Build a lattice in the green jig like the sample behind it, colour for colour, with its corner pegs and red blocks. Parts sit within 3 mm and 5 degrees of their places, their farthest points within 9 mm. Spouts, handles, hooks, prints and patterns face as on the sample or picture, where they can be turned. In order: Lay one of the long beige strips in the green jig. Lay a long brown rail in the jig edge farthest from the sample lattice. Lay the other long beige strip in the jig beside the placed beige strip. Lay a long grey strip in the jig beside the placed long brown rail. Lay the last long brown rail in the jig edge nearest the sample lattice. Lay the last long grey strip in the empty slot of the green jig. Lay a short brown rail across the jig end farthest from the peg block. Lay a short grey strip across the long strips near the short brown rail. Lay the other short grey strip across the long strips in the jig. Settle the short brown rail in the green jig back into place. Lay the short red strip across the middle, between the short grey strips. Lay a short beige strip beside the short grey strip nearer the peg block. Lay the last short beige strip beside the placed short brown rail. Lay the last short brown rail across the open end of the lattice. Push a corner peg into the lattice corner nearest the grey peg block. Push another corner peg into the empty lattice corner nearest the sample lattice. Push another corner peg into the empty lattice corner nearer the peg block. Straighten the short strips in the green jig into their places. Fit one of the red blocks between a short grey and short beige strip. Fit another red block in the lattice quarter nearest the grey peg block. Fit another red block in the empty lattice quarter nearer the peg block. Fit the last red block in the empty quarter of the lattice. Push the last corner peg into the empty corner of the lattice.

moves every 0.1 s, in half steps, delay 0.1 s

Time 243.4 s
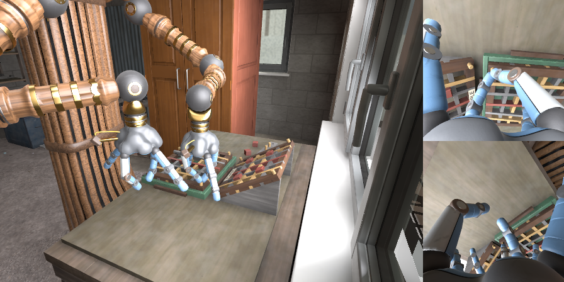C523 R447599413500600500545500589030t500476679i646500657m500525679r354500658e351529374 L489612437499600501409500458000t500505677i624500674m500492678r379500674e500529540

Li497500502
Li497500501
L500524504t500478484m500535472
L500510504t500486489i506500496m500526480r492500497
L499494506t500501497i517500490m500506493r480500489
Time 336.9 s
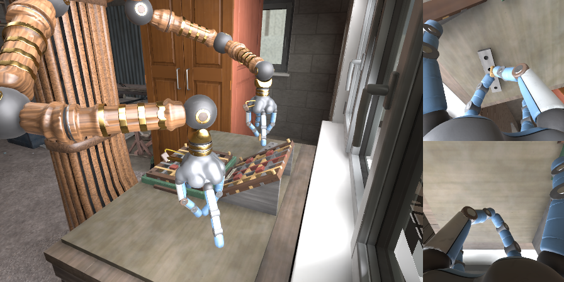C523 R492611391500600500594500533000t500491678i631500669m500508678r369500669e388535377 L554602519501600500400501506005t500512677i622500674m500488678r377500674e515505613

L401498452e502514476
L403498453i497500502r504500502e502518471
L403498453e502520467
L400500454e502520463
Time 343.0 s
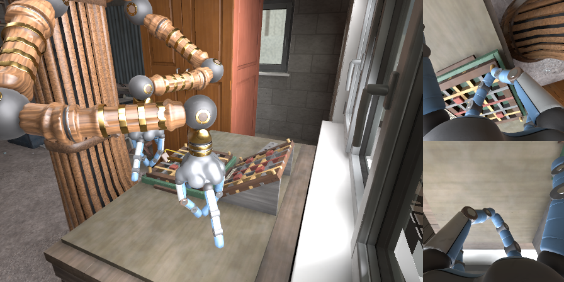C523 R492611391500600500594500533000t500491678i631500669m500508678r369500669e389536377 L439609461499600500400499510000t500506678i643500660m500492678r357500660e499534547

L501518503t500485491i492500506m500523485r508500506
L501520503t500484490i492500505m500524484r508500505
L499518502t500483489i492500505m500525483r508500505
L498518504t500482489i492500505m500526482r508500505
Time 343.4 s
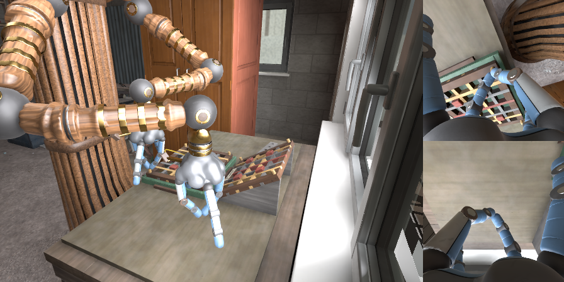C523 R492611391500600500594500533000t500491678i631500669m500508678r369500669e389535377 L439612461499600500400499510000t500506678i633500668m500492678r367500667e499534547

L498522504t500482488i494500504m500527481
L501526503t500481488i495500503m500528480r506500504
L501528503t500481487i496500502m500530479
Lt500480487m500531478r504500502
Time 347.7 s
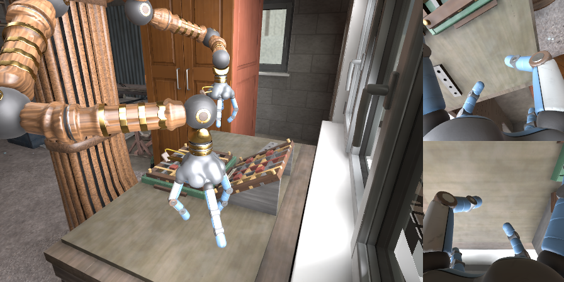C523 R492611391500600500594500533070t500455679i645500658m500545678r356500660e388536377 L510592546500600500400500510070t500545679i646500657m500455679r354500658e498499647

hold
hold
hold
hold
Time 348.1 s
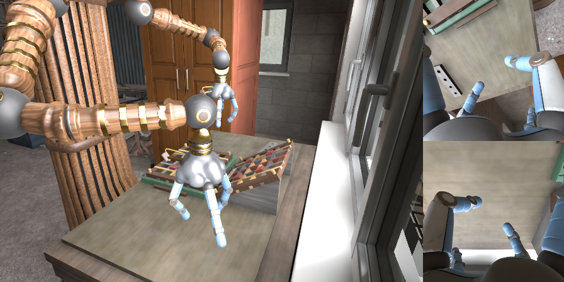C523 R492611391500600500594500533070t500455679i645500658m500545678r356500660e389536377 L510592546500600500400500510070t500545679i646500657m500455679r354500658e499499647

hold
hold
hold
hold
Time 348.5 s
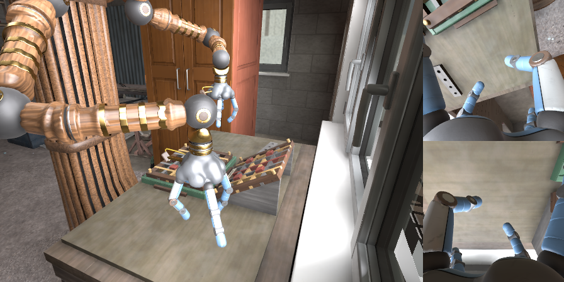C523 R492611391500600500594500533070t500455679i645500658m500545678r356500660e389536377 L510592546500600500400500510070t500545679i646500657m500455679r354500658e499499647

done
